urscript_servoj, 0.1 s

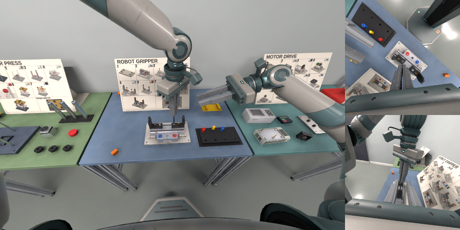R joints 53 63 -42 123 128 -55 -45, 479 -140 226, 0 94 -34, 100 0 0, 28. L joints 135 3 -126 110 131 -54 126, 481 -33 163, 1 1 -100, -75 66 0, 5. Torso joints 650. Base. Camera 134 -7 524, 67 -4 -74, -6 -100 0
servoj([0.9195, 1.0970, -0.7281, 2.1512, 2.2367, -0.9556, -0.7806]) # right
rq_move(200) # right
servoj([2.3568, 0.0573, -2.1917, 1.9116, 2.2887, -0.9455, 2.2034]) # left
rq_move(246) # left
set_torso([0.650])
set_base([0.000, 0.000, 0.0000])

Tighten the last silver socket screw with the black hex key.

servoj([0.9212, 1.0968, -0.7282, 2.1513, 2.2364, -0.9559, -0.7788]) # right
servoj([2.3856, 0.0341, -2.2258, 1.9127, 2.3271, -0.9138, 2.4347]) # left
rq_move(247) # left
set_base([0.000, 0.000, -0.0002])
